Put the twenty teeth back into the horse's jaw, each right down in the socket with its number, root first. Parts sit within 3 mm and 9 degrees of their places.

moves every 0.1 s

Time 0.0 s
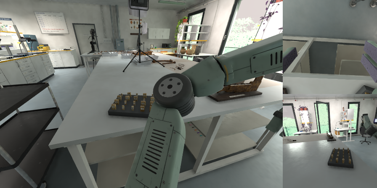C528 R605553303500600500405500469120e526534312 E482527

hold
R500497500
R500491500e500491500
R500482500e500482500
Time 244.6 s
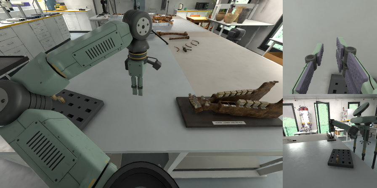C544 R498577340501600500477500403026e432546290 E499543

R443503506e480499461
R442503506500502500500e483502465
R443504506500502500500e487499466
R444504506500502501500e490499470
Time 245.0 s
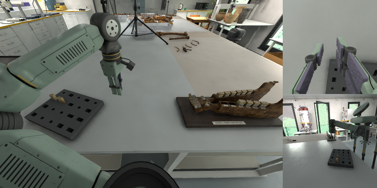C544 R474579343501600500475500403026e424547275 E499543

R443504506e491503475
R444504506500502501500e494499477
R442505507e496498479
R443504506500502501500e496503485
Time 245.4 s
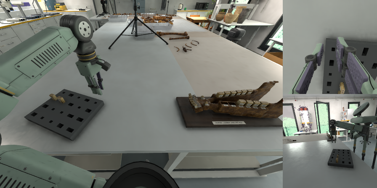C544 R451580345500600500472500404026e421546265 E499543

R443505506e495509491
R443505506500502500500e496507494
R444505506e500496493
R443505506500502501500e501495496
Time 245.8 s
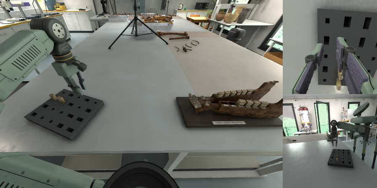C544 R427582347501600499470500405026e420548262 E499543

R444504506e500501502
R444505507501502501500e499506509
R443505507501502501500e500506512
R443506507500502501500e502505516
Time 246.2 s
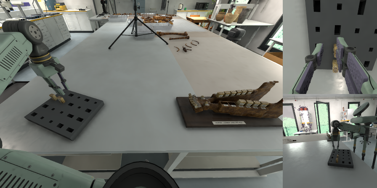C544 R406584349501600500468500405026e420550264 E499543

R447507507500502501500
R447510507
R457513506
R470515505
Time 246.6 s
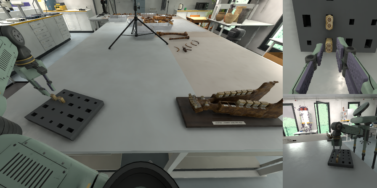C544 R383589351501600499466500406026e421553273 E499543

R485513504
R494507503
R499502502500501501500
hold
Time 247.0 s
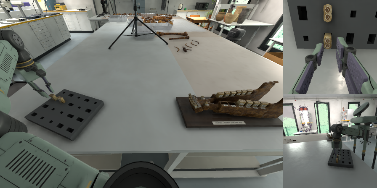C544 R381591352500600499465499406026e422554275 E499543

hold
R501505503501500500500
R501509504501501500500
R501513504
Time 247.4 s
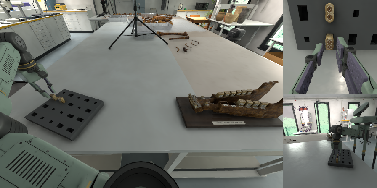C544 R381593353500600500465500406026e421555275 E499543

R501512502
R500510500
R500507499
R500505500
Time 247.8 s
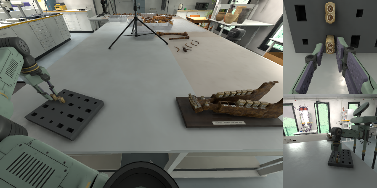C544 R381597353500600500464500407026e420557274 E499543

R500504500
hold
hold
hold
R500500500500500500486
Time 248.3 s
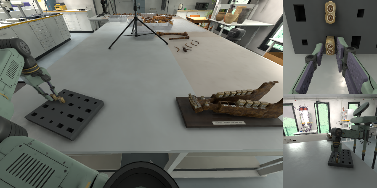C544 R381598353500600500464500407026e420558274 E499543

hold
hold
hold
R500500500500500500493
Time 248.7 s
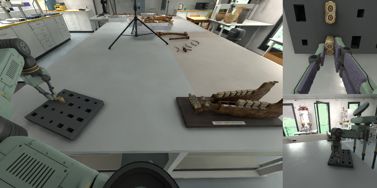C544 R381598353500600500464500407017e420558274 E499543

hold
R500496500500500500493
R500489500
R500480500
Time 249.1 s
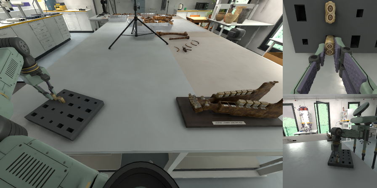C544 R381596353500600500464500407016e421557275 E499543

R500472501
R501470501
R501471500
R500479500
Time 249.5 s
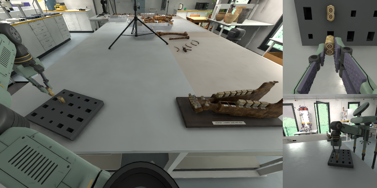C544 R381585353500600500464500407016e424551278 E499543

hold
R500498500
hold
hold
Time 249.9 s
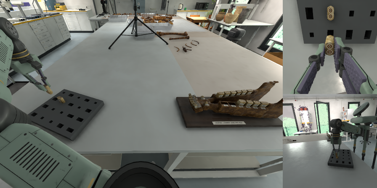C544 R381582353500600500464500407016e424550279 E499543

R513497498
R528494497500499500500
R543491495
R552489495500498499500
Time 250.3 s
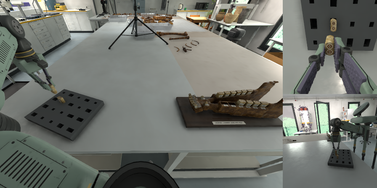C544 R391580352499600500465500406016e422549272 E499543

R556489495500498499500
R557489494500498499500
R558490494499498499500
R559490494499498499500
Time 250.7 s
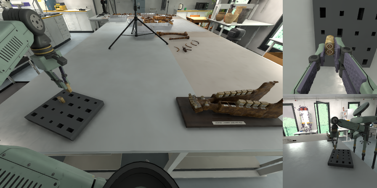C544 R414576350499600501468500405016e422545265 E499543

R560490494499498499500
R560490494500498499500
R558491494500498498500e503495503
R560491494500498498500e504495506
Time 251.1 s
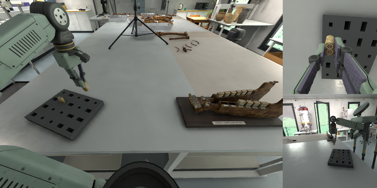C544 R438572348499600501471500404016e423542264 E499543

R559492494499498499500e504497511
R559492494499498499500e506495514
R560493494500498499500e507494516
R558494495500498499500e509494518
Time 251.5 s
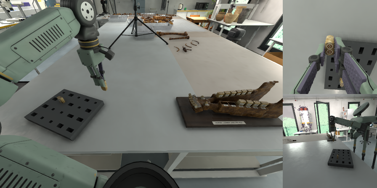C544 R459569345499600500473500404016e425539268 E499543

R559494494500498499500e510496524
R558494494500498499500e512494525
R558495494500498499500e516488523
R559495494e521482522
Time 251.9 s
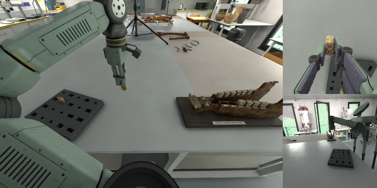C544 R486567343500600500476500403016e431536278 E499543

R559496495500498500500e521489528
R558496495500498499500e522495534
R560497494500498499500e524501539
R558498494500498499500e527500538
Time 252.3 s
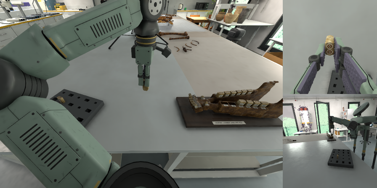C544 R507565340499600500479500402016e440532291 E499543

R557498494500498499500e531501539
R558498495500498499500e535500538
R558499495500498499500e539502537
R559500494500498500500e543502535
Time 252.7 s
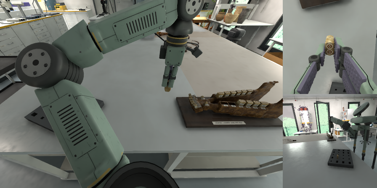C544 R534565338500600500482500402016e455533307 E499543

R557500494500498500500e544499529
R558500494500498499500e548503529
R560500494500498499500e550501525
R559501495500498499500e551499519
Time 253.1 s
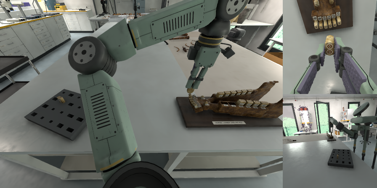C544 R558564335499600499485499401016e475533319 E499543

R558499495e554503518
R559499494501498499500e556505515
R559501494
R558502494501498499500
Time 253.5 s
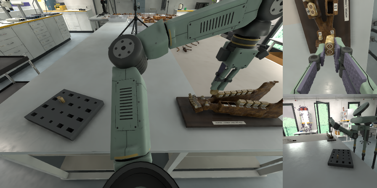C544 R582564333499600499487499401016e498533324 E499543

R555503495500498499500
R549506496
R537511497
R524513498
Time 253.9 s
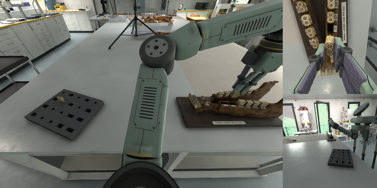C544 R601566331499600499489499401016e517534323 E499543

R511509500
hold
hold
R499500501500499500500
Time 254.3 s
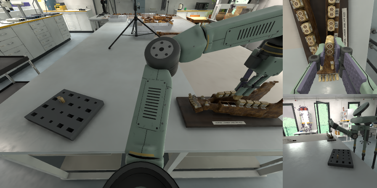C544 R605569330500600499489499401016e519535324 E499543

hold
R500500500
hold
R500503498501501500500
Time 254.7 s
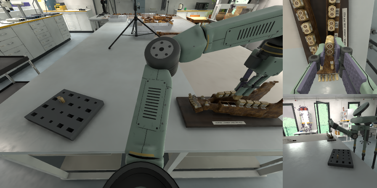C544 R605569330500600499490499401016e519535324 E499543

R500506497
R500509497
R500510499
R500512500
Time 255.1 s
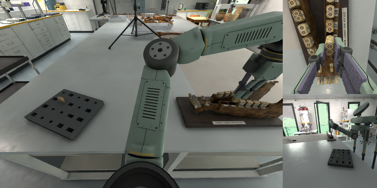C544 R605573329500600500489500401016e518536324 E499543

R500512500
R500511500
R500510500
R500513500
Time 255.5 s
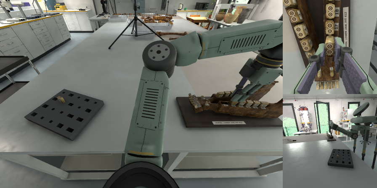C544 R605578329500600500489500401016e517538326 E499543

R500516500
R500516500
R500512500
R500508500
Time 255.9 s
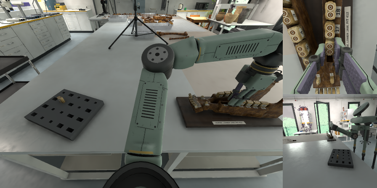C544 R605584329500600500489500401016e517540327 E499543

hold
R500502500
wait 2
R500502500500501501510
hold
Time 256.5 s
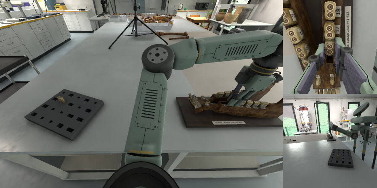C544 R605585329500600500488500401019e517540327 E499543

R500501500500500500500
hold
R499493500
R499483500
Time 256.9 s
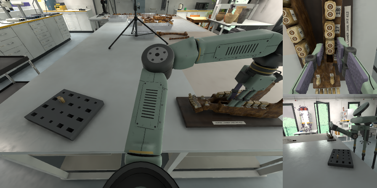C544 R605583329500600500489500401026e517540327 E499543

R494477500
R484478501
R469484503500501500500
R455491504
